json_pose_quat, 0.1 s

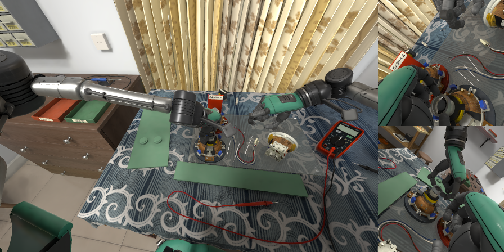R 543 -75 106, -9 33 -94, -26 90 34, 22, tips 17 21 106, 17 73 108, 6 44 74, -10 40 66, -22 39 59. L 486 75 83, 2 0 -100, -94 33 -2, 18, tips 17 -23 107, 17 -69 108, 6 -45 63, -10 -42 56, -22 -42 51. Base. Head 18 36. Camera 171 27 474, 63 25 -73, 30 -95 -6
{"right": {"position": [0.543, -0.075, 0.106], "rotation": [0.024, 0.136, -0.975, -0.173], "gripper": 0.022, "thumb": [0.017, 0.021, 0.106], "index": [0.017, 0.073, 0.108], "middle": [0.006, 0.044, 0.074], "ring": [-0.010, 0.040, 0.066], "little": [-0.022, 0.039, 0.059]}, "left": {"position": [0.486, 0.075, 0.083], "rotation": [0.009, -0.580, 0.814, -0.005], "gripper": 0.018, "thumb": [0.017, -0.023, 0.107], "index": [0.017, -0.069, 0.108], "middle": [0.006, -0.045, 0.063], "ring": [-0.010, -0.042, 0.056], "little": [-0.022, -0.042, 0.051]}, "base": [0.000, 0.000, 0.000], "head": [0.315, 0.627]}

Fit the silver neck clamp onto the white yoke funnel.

{"right": {"index": [0.016, 0.073, 0.108], "middle": [0.006, 0.043, 0.074], "little": [-0.021, 0.039, 0.059]}, "left": {"position": [0.485, 0.074, 0.080], "gripper": 0.003, "thumb": [0.017, -0.028, 0.105], "index": [0.018, -0.062, 0.106], "ring": [-0.010, -0.043, 0.056]}}
